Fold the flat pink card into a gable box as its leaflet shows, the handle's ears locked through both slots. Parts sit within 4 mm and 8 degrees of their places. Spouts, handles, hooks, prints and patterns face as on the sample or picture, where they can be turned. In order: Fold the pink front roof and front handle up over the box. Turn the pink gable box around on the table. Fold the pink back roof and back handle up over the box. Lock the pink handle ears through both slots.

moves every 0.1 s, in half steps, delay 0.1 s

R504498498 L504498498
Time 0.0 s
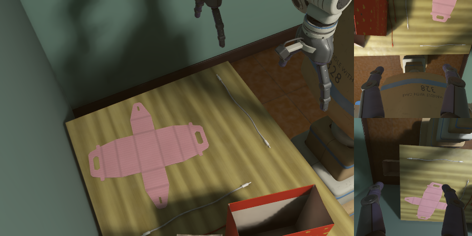C553 R512675465500600500542500409126t500426646i500574647e549605506 L559657391500600500458500591126t500575646i500426647e611599368

Rt500498499i500503499
R502496500t500490494i500510495
R502496500t500481488i500520489
Rt500477483i500524484
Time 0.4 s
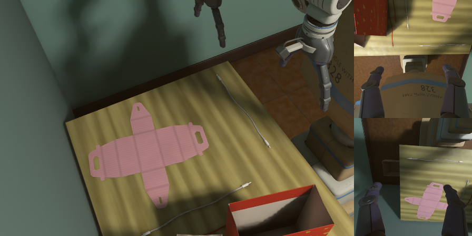C553 R512675465500600500542500409126t500420643i500579644e549605506 L559657391500600500458500591126t500575646i500426647e611599368

Rt500482486i500520486
Rt500491491
hold
hold
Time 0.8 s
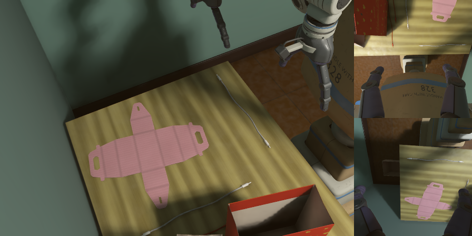C553 R512675465500600500542500409126t500399627i500602630e549605506 L559657391500600500458500591126t500575646i500426647e611599368

R500498496t500501501i500499500 L502500498500498502500t500499500i500501500
R488504480498498504500t500512510i500487508 L498504496502488504500t500488500i500512500
R473510462496494506500 L494510494504476508500e485500458
R455522439492490510500t500511509i500488508 L486518490508460512500t500489500i500511500e483500430
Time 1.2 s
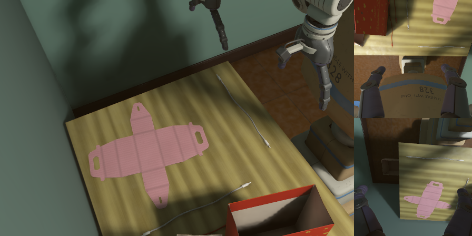C553 R510676462499600499543500410126t500405632i500596633e548605505 L558658391498600501453499588118t500567647i500433647e610599366

R443532423490488514500t500505503i500491505 L480524488512448518500t500493500i500511500e484504416
R437544419488488514500t500502502i500496502e445536463 L478532488514440520500t500494500i500511500e484510416
R437552421488488514500t500507504i500485507e441542463 L478540490518438518500t500495500i500511500e477520422
R439558423488490516500t500500501i500501500e441550463 L478548492520440516500t500494500i500511500
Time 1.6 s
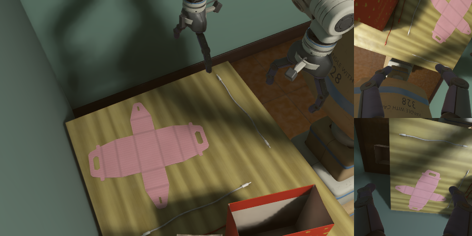C553 R497684446492599492551497414126t500413638i500585639e539609496 L553664388485599506424485563094t500557646i500447647e607600350

R439562423490490516500t500505503i500490505e445552459 L478554488522438516500t500493500i500511500
R441566423490488516500t500497498i500506497e447560457 L478558486526438516500t500492500i500511500
R445568427490488516500e453562455 L478562488528440514500t500492500i500511500
R445574427490490516500 L476570488530440515500t500492500i500512500
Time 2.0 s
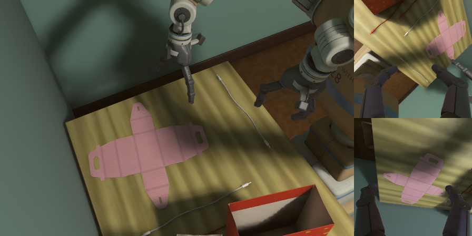C553 R483699430483597484558497419126t500415640i500581642e527620487 L547677386469594512408467520073t500549646i500459647e600607335

R445574429490490516500 L476570488532442513500t500492500i500512500
R445578431492490516500 L476576488534444513500t500493500i500512500
R447578433492492514500 L476582488536444513500t500489500i500513500
R453572439492492514500 L476586488538444511500t500488500i500513500
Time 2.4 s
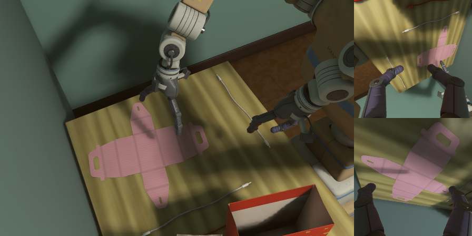C553 R471715415475594477564498423126t500413638i500586639e520633476 L541693384455588517412460473050t500539647i500473647e593619324

R459564447492492514500 L476586488542446511500t500488500i500512500
R469550459494494512500 L476586488542450509500t500487499i500506499
R479534472496496508500 L480580490538458509500t500487499i500505499
R488514486 L490546494522474506500t500493499
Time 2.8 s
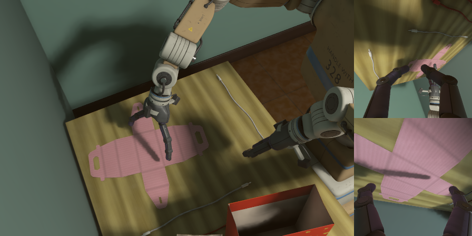C553 R463728404470591472568500426126t500413638i500586639e517645466 L535712382442579522433470432022t500523646i500485647e587637317

L498516498508490502500t500494497i500514495
L502498500t500496500i500501500
R504498502 Lt500498501i500498501
Lt500499502
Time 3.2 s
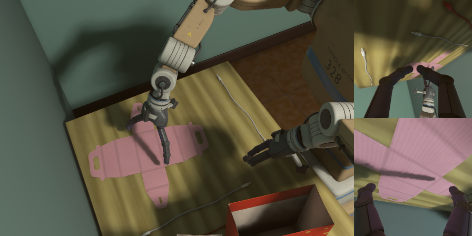C553 R461730403469591471568500427126t500413638i500586639e517647464 L534716381439576523439474425006t500516644i500493644e585644315

Lt500497499i500505498
R504496500 L502496500t500488494i500519491
R504494500 L504494500t500499500i500498500
R504494502 Li500492503
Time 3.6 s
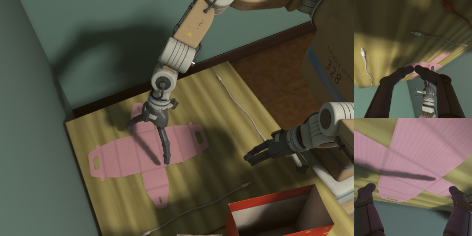C553 R462730403469591471568500427126t500413638i500586639e517647464 L534715381439576523439474425000t500510643i500497643e585644315

hold
hold
hold
R502512502 L494522498512488502500
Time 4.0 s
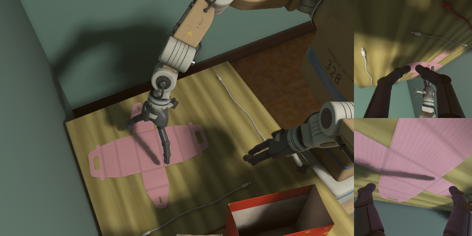C553 R462729403469591471568500427126t500413638i500586639e517647465 L534715381439576523439474425009t500513646i500487646e585644315

R502526504 L488546496522478504500
R500528502 L490548494522478504500
R502522502 L494532496518484502500
R504518502 L498516498510492502500
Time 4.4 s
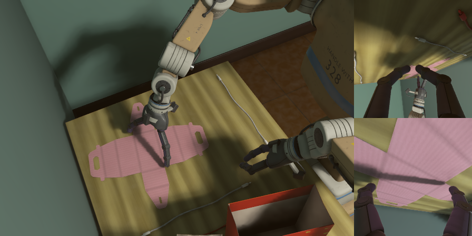C553 R461734403469591471568500427126t500413638i500586639e516650464 L531723380435572524449482416010t500513646i500487646e585653312

R504514502
hold
R502500500
hold
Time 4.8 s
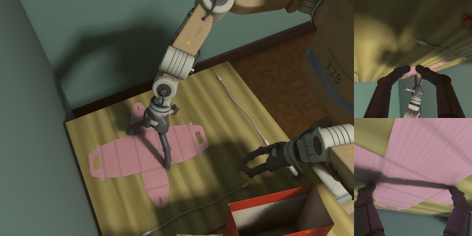C553 R461738403469591471568500427126t500413638i500586639e516652464 L531725380434571525452485414010t500513646i500487646e585657311

hold
hold
Ri500501500
L504496502
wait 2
L502498502
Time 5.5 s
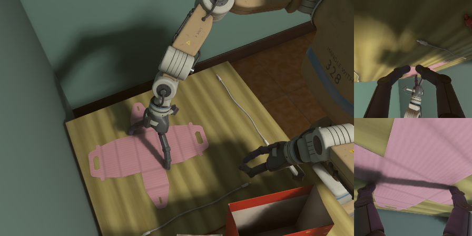C553 R461738403469591471568500427126t500413638i500587639e516652464 L531725380434571525452485414010t500513646i500487646e585657311

hold
hold
R504500502
R504502502
hold
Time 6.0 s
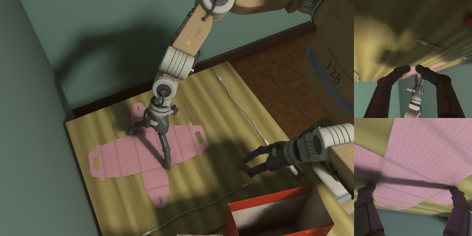C553 R461738403469591471568500427126t500413638i500587639e516652464 L531725380434571525452485414010t500513646i500487646e585657311

hold
R508500516504488498500t500501501i500499500e498512508
R515500530508476494500e494506518
R521498544510464490500e494496524
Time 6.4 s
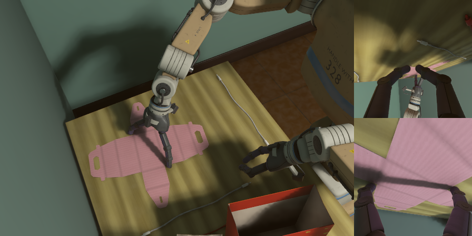C553 R462738405471591471572501431126t500413638i500588638e516653465 L531725380434571525452485414010t500513646i500487646e585657311

R525498554514456490500e494496524
R527498558516452490500i500498501e496498518
R529500559516450492500e498498516
R529500559516450494500e502496510
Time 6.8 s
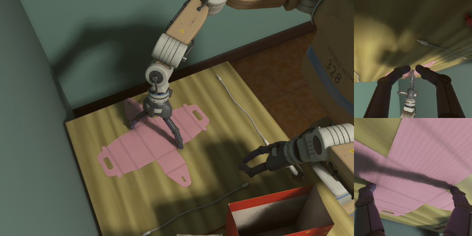C553 R467738416487595474590501457126t500413638i500587638e515651471 L531725380434571525452485414010t500513646i500487646e585657311

R529500559518450494500e500494504
R529498559520450496500e500496500
R531498559520450498500i500497502e502500500
R531500557520450498500e500496502
